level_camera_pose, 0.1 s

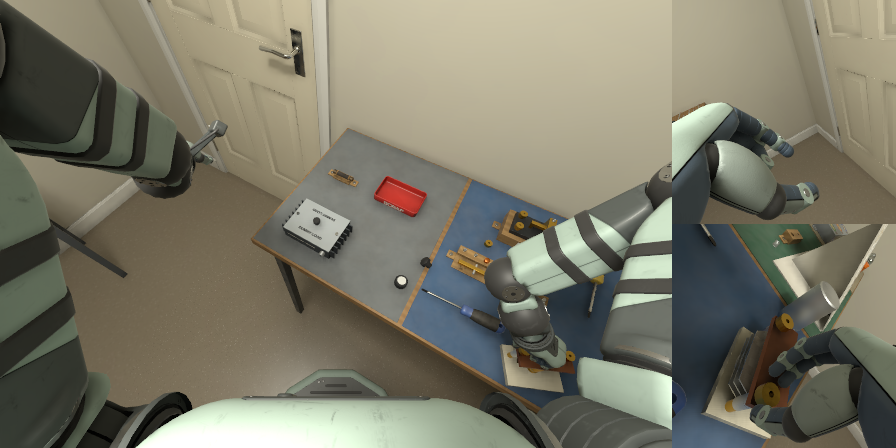R 395 660 105, 0 100 1, 91 0 -41, 27, tips 13 20 105, 20 59 105, 6 59 105, -8 34 56. L -263 416 417, 19 83 53, 81 18 -56, 18, tips 13 -18 105, 13 -61 106, 6 -37 62, -9 -34 55. Base. Head 0 58. Camera 745, 0 85 53, 100 0 0
R599665276500600501591500459027t500500500i500500500m500500500r500500500 L434604354519583553581518444018t500500500i500500500m500500500r500500500 B500500500 E500500

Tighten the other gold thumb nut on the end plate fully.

R599665276501600501591500459023t500503499i500499500m500498500 Li500499500 E499499
